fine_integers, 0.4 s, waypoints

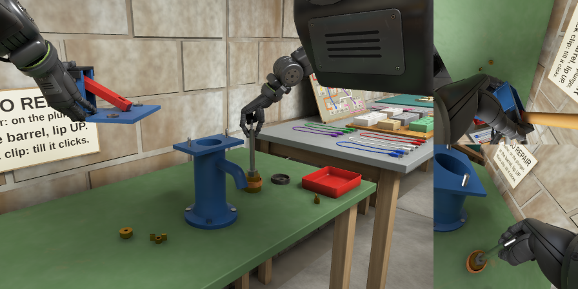R 544 -137 180, -2 -1 -100, 78 63 -2, 5, tips 10 30 104, 22 50 105, 5 45 103, -8 34 49, -18 33 44. L 517 334 346, 75 -66 -7, 11 1 99, 81, tips 13 10 103, 19 -95 102, 4 -94 105, -9 -96 100, -24 -82 89. Base. Camera -193 462 414, 81 -52 -27, -55 -84 -2
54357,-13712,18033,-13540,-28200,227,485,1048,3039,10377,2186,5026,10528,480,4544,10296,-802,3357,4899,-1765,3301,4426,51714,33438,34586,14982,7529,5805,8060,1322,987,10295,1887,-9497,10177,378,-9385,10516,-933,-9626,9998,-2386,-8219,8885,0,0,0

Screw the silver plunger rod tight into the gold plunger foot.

54693,-13930,18033,-22876,-21531,20,0,1803,4742,9723,1834,3821,10068,476,4317,10145,-900,3529,4685,-1764,3399,4353,51614,33282,34884,14832,7651,5646,7711,1646,-3308,10295,1711,-4771,10627,427,-6187,10493,-875,-7436,10512,-2385,-8215,8887,-7,13,-7
